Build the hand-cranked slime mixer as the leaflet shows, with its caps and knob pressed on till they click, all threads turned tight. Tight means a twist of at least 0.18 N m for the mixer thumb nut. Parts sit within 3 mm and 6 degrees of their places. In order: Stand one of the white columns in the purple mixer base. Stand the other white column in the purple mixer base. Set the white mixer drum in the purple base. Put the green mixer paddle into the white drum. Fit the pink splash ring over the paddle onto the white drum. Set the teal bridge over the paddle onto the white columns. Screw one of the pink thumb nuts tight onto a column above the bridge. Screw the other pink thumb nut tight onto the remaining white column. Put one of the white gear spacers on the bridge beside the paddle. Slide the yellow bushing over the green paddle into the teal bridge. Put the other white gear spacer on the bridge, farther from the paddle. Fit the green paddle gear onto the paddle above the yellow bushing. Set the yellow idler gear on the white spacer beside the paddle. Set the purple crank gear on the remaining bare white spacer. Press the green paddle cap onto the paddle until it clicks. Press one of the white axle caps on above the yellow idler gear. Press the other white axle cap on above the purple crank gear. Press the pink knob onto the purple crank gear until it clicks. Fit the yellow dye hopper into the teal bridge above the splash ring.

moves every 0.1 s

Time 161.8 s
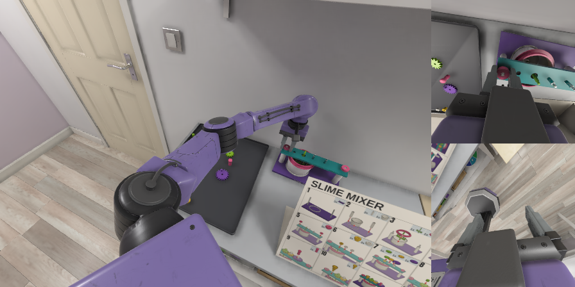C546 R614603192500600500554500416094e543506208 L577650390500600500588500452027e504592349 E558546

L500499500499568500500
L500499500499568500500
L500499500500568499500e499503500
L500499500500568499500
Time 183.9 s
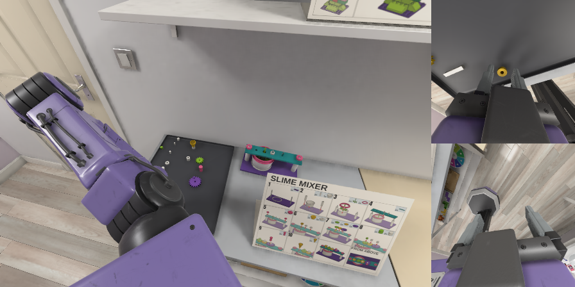C546 R614603192500600500554500416094e543506208 L450684334500600500568500426040e418551329 E558546

hold
L500504500
L500509500500499500500
L499512500
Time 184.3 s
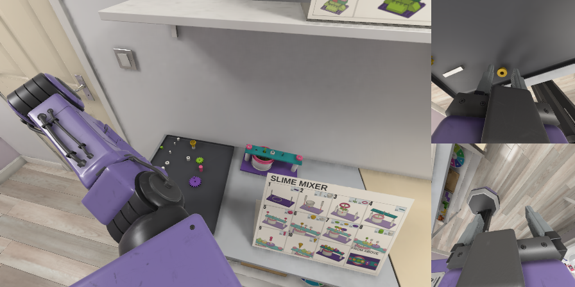C546 R614603192500600500554500416094e543506208 L450685335500600500568500426040e418552330 E558546

L500512500
L500508500
hold
hold
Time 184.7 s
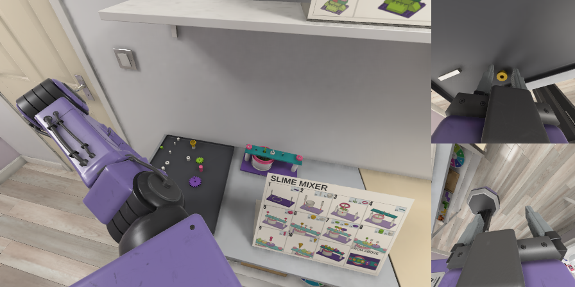C546 R614603192500600500554500416094e544506208 L450688335500600500568500427040e418556331 E558546

L500500500500500500470
hold
hold
hold
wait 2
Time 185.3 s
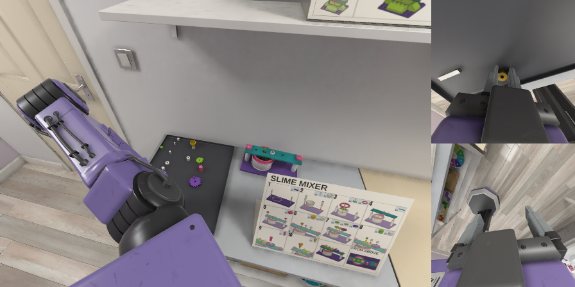C546 R614603192500600500554500416094e544506208 L450688335500600500568500427023e418556331 E558546

L501491501500501500500
L506482503500502500500
L520475511500506500500e507483499
L537475520500510500500e511489507
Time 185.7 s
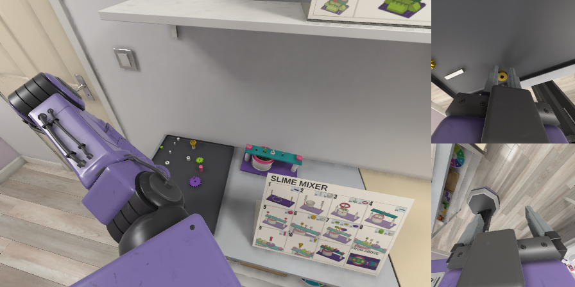C546 R614603192500600500554500416094e544506209 L454683337500600500566500424023e419552330 E558546

L552477529500514500500
L559478533500515500500
L561478535500516500500
L562478535500516500500
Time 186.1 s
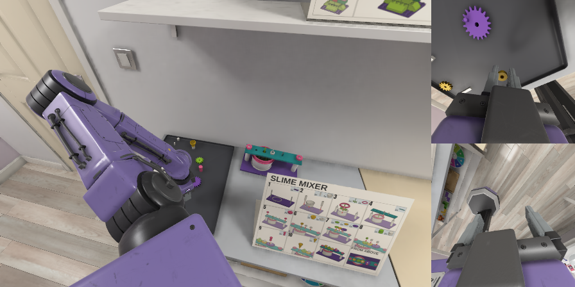C546 R614603192500600500554500416094e543506208 L472675347500600500552500414023e422553334 E558546

L562478535500517500500
L562478535500517500500
L562478535500517500500
L562478535500517500500
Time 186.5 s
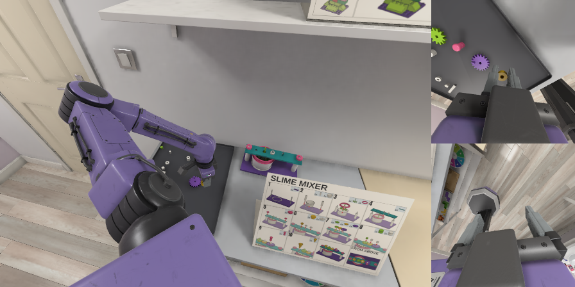C546 R614603192500600500554500416094e543506208 L492668359500600499534500406023e427562341 E558546

L562478535500516500500
L561478534500516499500
L561478534501516499500
L561478535501517499500
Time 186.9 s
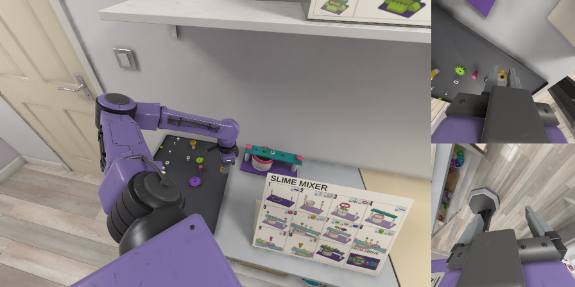C546 R614603192500600500554500416094e543506208 L513661371500600499516499401023e436573349 E558546

L562478535501517500500e547537519
L562478535501516500500e551537516
L562479534501516500500
L561479534501516500500
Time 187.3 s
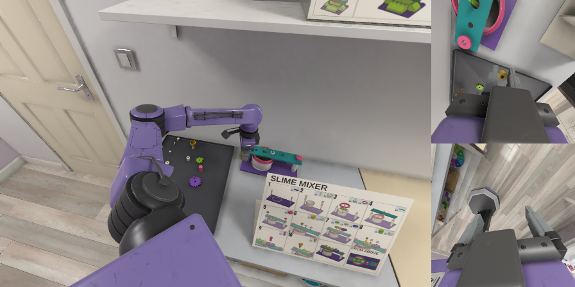C546 R614603192500600500554500416094e543506208 L533654382500600499496499400023e452586355 E558546

L561479535501517500500
L561479535501516500500e571515502
L559482534501516499500e573510498
L554488530501514499500e570505493
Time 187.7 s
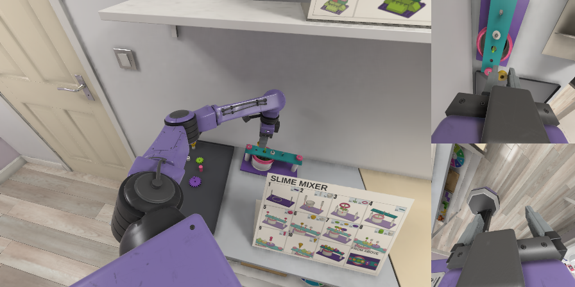C546 R614603192500600500554500416094e543506208 L553647394500600498477498403023e475591356 E558546

L538501521502510500500e552503492
L520512512502505500500e529505493
L506515505
hold
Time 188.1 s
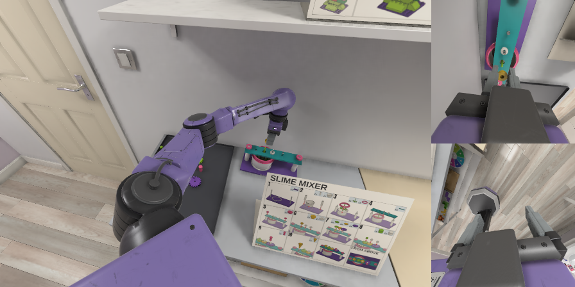C546 R614603192500600500554500416094e543506209 L560649398500600499471499404023e489593354 E558546

hold
hold
hold
hold
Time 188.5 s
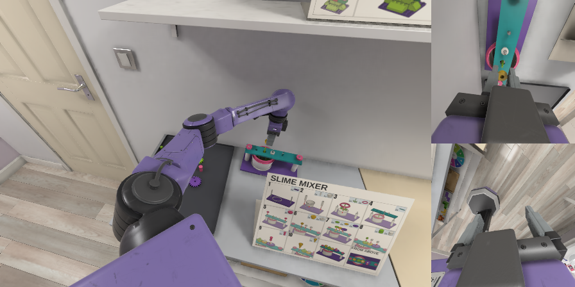C546 R614603192500600500554500416094e543506208 L560650398500600500471500404023e489593354 E558546

L500505500
L500511500
L500517500
L500519500
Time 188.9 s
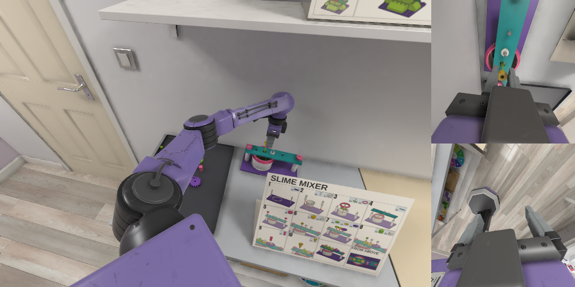C546 R614603192500600500554500416094e543506208 L560653398500600500471500404023e489594354 E558546

L500517500
L500514500
L500512500
L500512500
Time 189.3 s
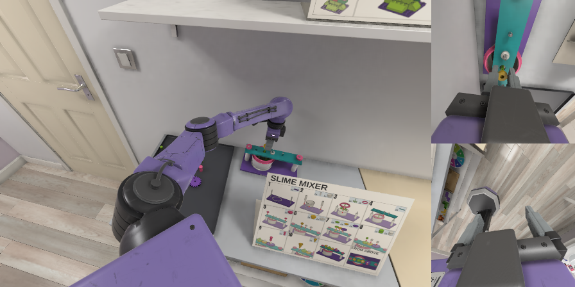C546 R614603192500600500554500416094e543506208 L560658398500600500471500404023e490595353 E558546

L500513500
L500514500
L500512499
L500508499
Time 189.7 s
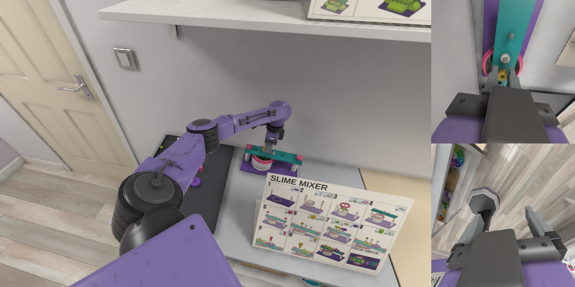C546 R614603192500600500554500416094e543506208 L560663398500600500471500404023e491597353 E558546

L500504500
L500503500
L500503500
L500505500
